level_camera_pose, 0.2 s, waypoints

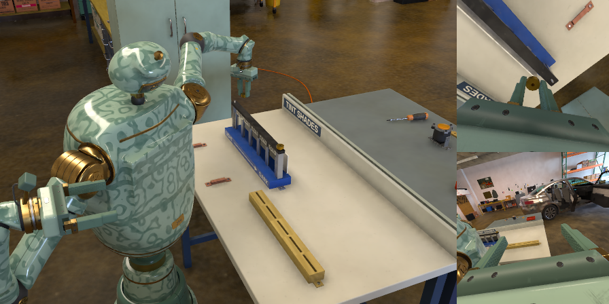R -255 547 741, 92 7 40, 40 -3 -92, 110. L 54 802 1852, 0 100 0, -80 0 60, 27. Base. Camera 1025, -1 51 86, 100 2 0
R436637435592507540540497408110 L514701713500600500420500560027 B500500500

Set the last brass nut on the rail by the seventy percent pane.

L508702720499600500408499539001
